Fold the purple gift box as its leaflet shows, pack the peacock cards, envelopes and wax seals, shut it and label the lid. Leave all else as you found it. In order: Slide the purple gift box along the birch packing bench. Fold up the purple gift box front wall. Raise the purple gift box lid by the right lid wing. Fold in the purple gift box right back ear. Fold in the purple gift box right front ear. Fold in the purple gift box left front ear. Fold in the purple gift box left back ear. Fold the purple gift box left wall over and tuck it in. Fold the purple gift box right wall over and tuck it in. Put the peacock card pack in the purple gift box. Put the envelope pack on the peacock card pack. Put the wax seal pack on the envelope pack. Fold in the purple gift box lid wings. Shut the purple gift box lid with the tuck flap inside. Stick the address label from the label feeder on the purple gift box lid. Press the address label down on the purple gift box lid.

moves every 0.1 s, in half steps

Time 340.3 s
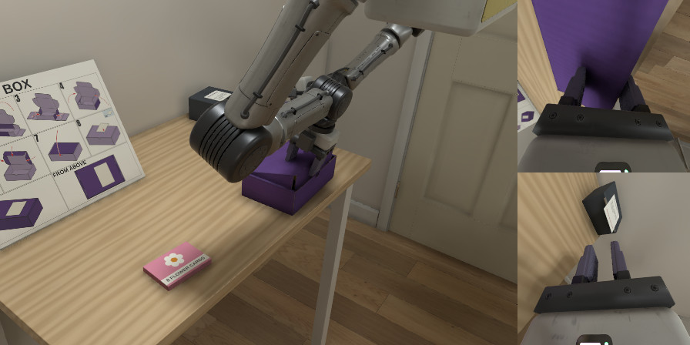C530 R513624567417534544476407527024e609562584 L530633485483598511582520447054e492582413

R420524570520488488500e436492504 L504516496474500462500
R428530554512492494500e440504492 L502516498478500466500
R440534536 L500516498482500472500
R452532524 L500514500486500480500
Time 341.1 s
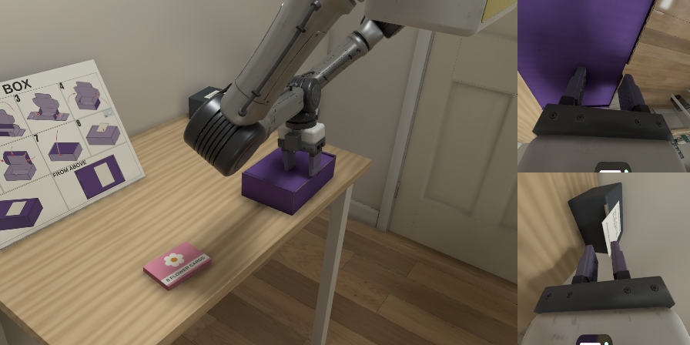C530 R494632582416534542470406515024e593564581 L530635484511599492583486446053e489581415

L470462500502500504460
L444466500506500508460
L424472500508500510460
L418476500508500512460
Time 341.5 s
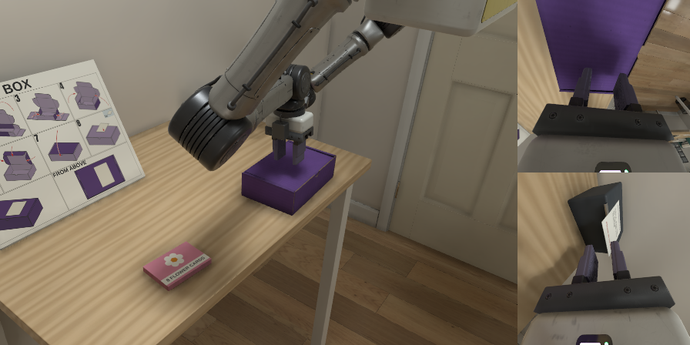C530 R494632581416534542470406515024e593564581 L520628484506600496584493446033e483576412

L428482500506500510467
L446486500504500508500
L470494500
L490498500502500502500
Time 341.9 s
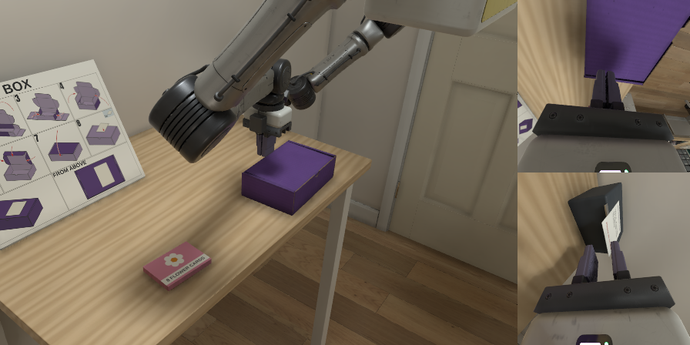C530 R494632581416534542470406515024e593564581 L508625484501600499584499446000e478572409

hold
hold
hold
hold
R486500506
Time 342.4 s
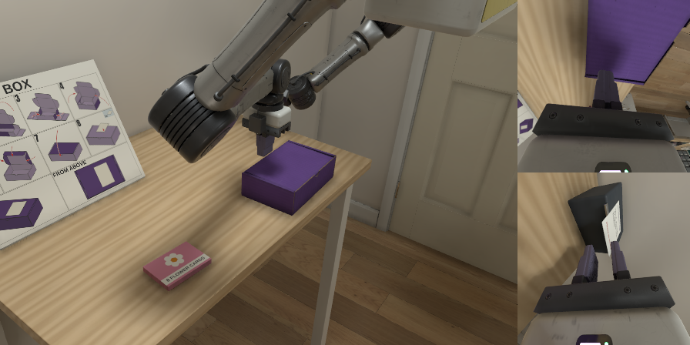C530 R494632581416534542470406515024e593564581 L508625484500600500584500446000e478572408

R472500512500502500500
R464498516
R468498514500500500476
R480498510
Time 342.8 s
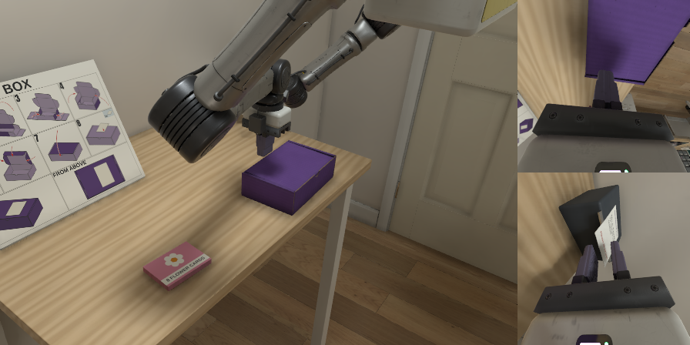C530 R488632584416534542470406515024e588564579 L508625484500600500584500446000e478572408

R490496504
hold
hold
R500500502
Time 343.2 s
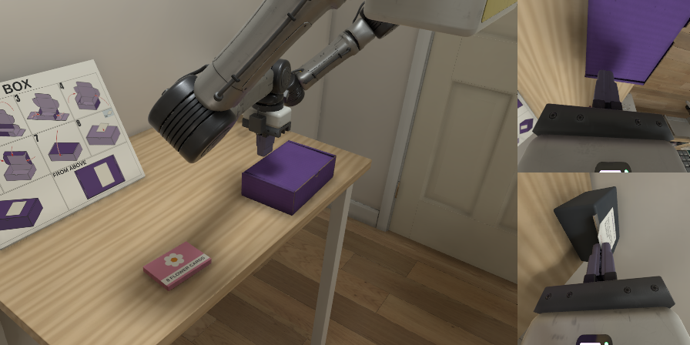C530 R486631585416533542470406515000e587564579 L508625484500600500584500446000e478572408

hold
hold
hold
R508482496
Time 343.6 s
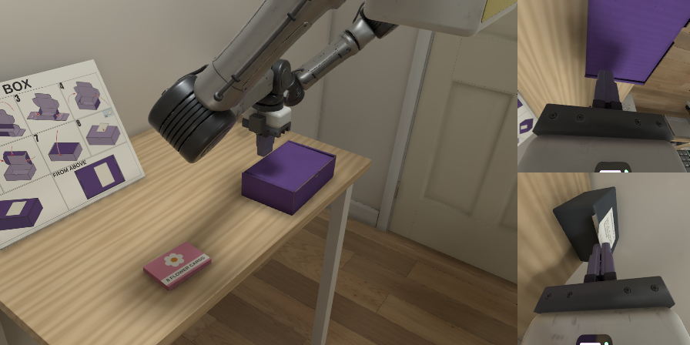C530 R486631585416533542470406515000e587564579 L508625484500600500584500446000e478572408

R518462490e522476528
R536450476
R546450462500502500500
R560470434502502502500
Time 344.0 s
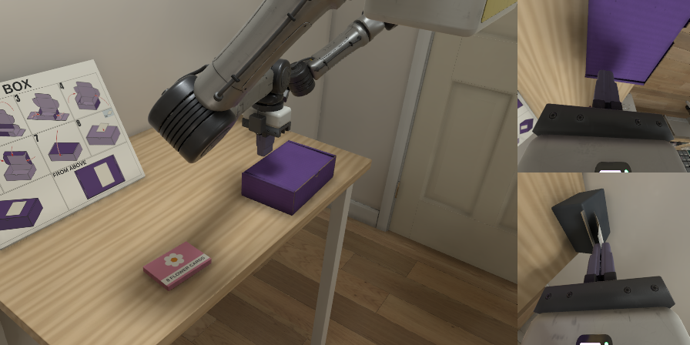C530 R494621579416534543470406516000e594560585 L508625484500600500584500446000e478572408

R570488410504504506500e542518492
R576500396504504508500e538530480
R576500394504504508500e536536470
R578502392504504508500e536540464
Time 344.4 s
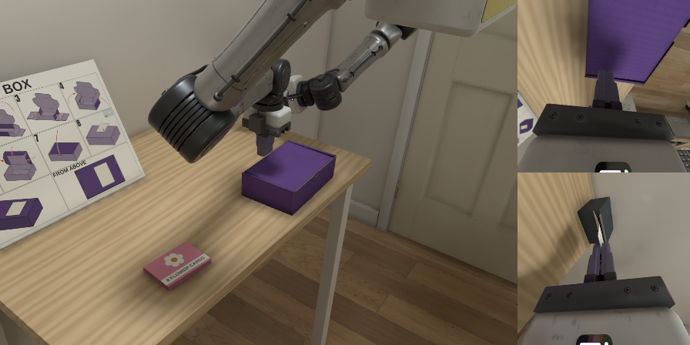C530 R511620557416529546475404514000e603565582 L508625484500600500584500446000e478572408

R576502392504504508500e530542458
R576502392504504508500e528544454
R576502392504504506500e528544448
R576502394504504506500e526544442
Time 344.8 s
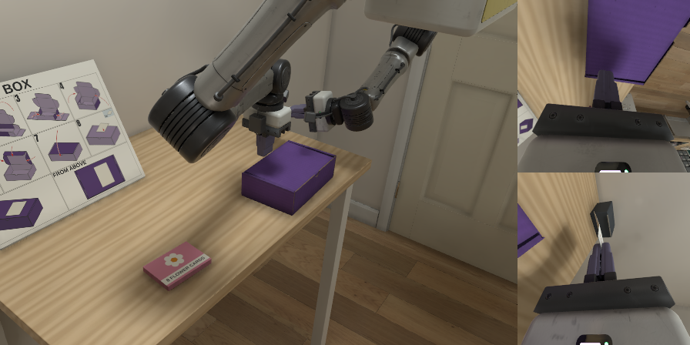C530 R527621535416523550480403512000e609574573 L508625484500600500584500446000e478572408

R574502392504504508500e524546436
R564504388504504508500e516548426
R548508384502504506500e504550416
R516514384502504504500e484548408
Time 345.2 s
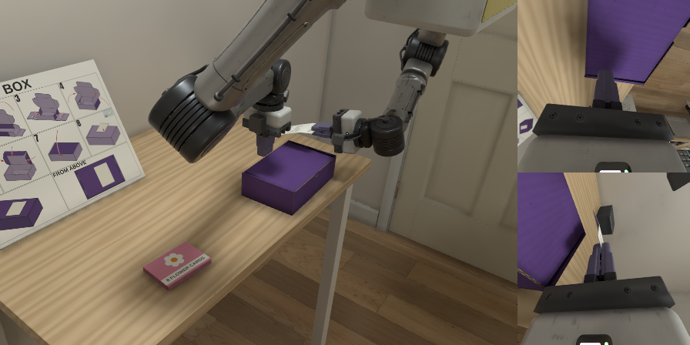C530 R540622511417518553485402510000e613584557 L508625484500600500584500446000e478572408

R486520390e466544404
R470518410e464532418
R472516436e470520440
R486510468
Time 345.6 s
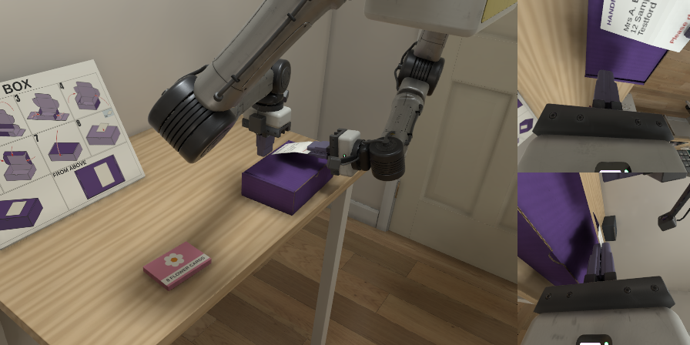C530 R535625493417517553486402510000e606591540 L508625484500600500584500446000e478572408

hold
hold
hold
R500516500 L520506528
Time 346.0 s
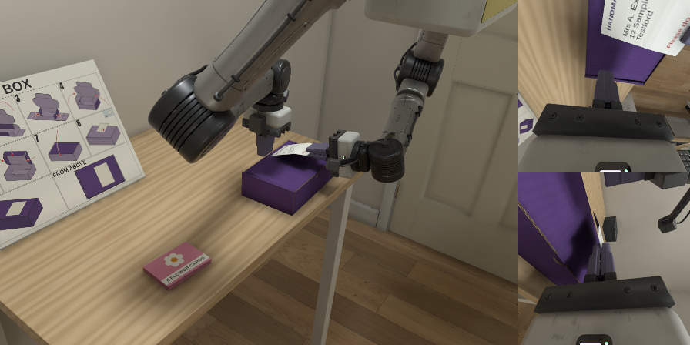C530 R535626493417518553485402510000e606591539 L508625484500600500584500446000e478572408

R500532500 L542512556500500502500
R506534502 L560516578502500504500
R506530498 L558522576e538526582
R504518496 L540536556502500502500
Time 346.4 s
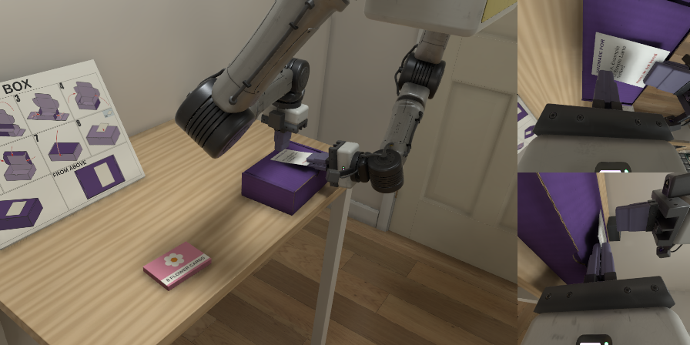C530 R535633493417517553485402510000e606592536 L520629500498600501584502446000e485578424

L520546530
L506544508
R500500500500500500512 L502532500
R500498502 L500518498
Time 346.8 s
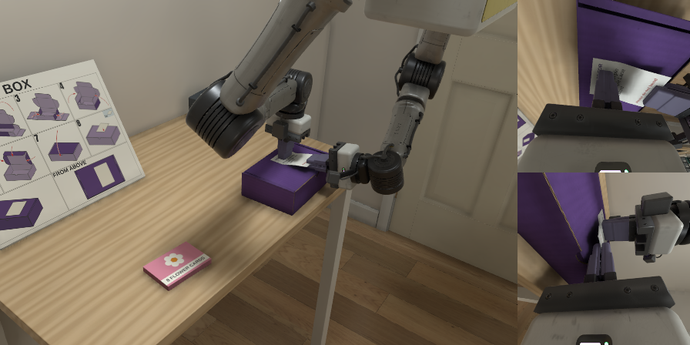C530 R535633493417517553485402510000e606592536 L521636502498600501584502446000e489580428

R500494500 L500512498
hold
hold
hold
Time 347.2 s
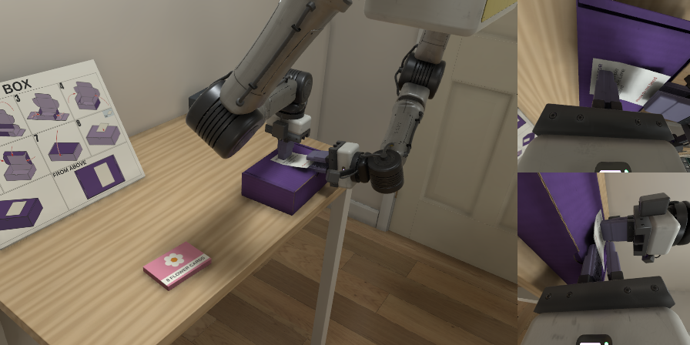C530 R535632493417517553485402510012e606592536 L521636502498600501584503446000e489580428

hold
hold
R526496486
R552494474500500500540 L502508498500500500524
R576486484500500500540e540498506 L506494494
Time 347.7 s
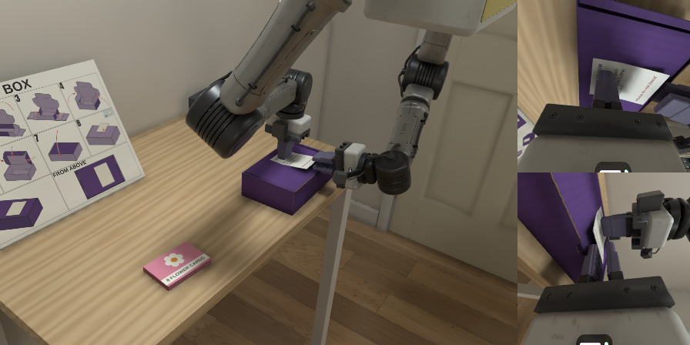C530 R540631490417517553485402510012e609592535 L521636502498600501584503446000e489580428

R584476510500500500540e564490524 L514478490
R592466532500500500540e586482540 L534474480
R596464540500500500540e598472542 L550486468
R582470538500500500535e588470534 L548510468498500498500
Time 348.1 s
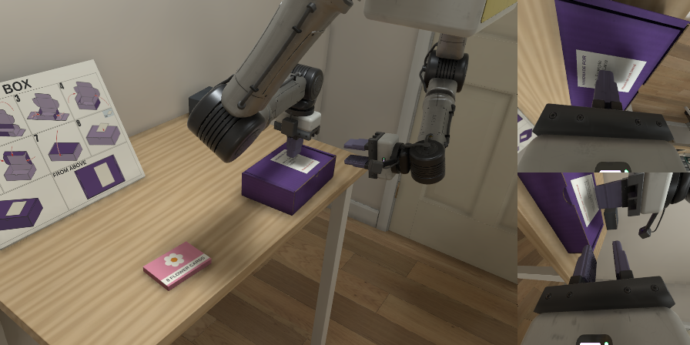C530 R559625495417518553485402510034e626589542 L528633498498600501584503445000e490581425

R560476530 L528522480
R530488516 L512528490498500498500
R510496506 L502524496
L500514500502500502500
